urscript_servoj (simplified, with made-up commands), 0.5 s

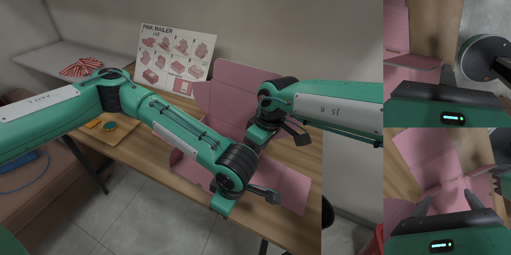R joints 116 28 -127 95 -66 67 -20, 609 -156 89, -3 0 -100, -96 27 3, 86. L joints 85 0 -96 97 82 -84 6, 449 -140 12, 3 -1 -100, -100 2 -3, 0. Torso joints 516. Base. Camera 228 -169 523, 61 38 -70, 53 -85 0
right: servoj([2.0207, 0.4861, -2.2149, 1.6510, -1.1473, 1.1643, -0.3555])
right: rq_move(55)
left: servoj([1.4789, -0.0008, -1.6752, 1.6881, 1.4316, -1.4745, 0.1106])
left: rq_move(255)
set_torso([0.516])
set_base([0.000, 0.000, 0.0000])

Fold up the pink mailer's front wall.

right: servoj([1.9972, 0.4837, -2.2136, 1.6279, -1.1292, 1.1730, -0.3806])
right: rq_move(52)
left: servoj([1.4787, 0.0054, -1.6708, 1.6582, 1.4339, -1.4734, 0.0783])
set_torso([0.515])
